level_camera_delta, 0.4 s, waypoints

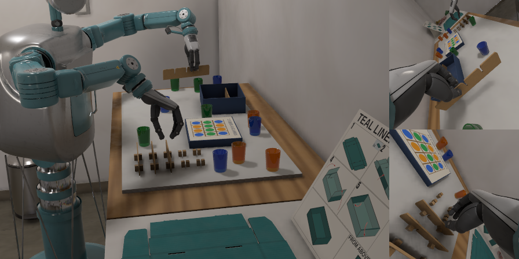R -98 512 1367, 4 96 -29, 99 0 14, 14, tips 15 32 125, 21 61 125, 4 61 125. L -26 472 2047, -1 100 1, -33 -1 94, 0, tips 15 -38 124, 21 -52 125, 4 -52 125. Base. Camera 613, -1 34 94, 100 3 0

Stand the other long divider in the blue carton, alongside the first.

R500500500500500500499t500500500i500500500m500499500 L538499454502450501500t501490496i499507497m500504498
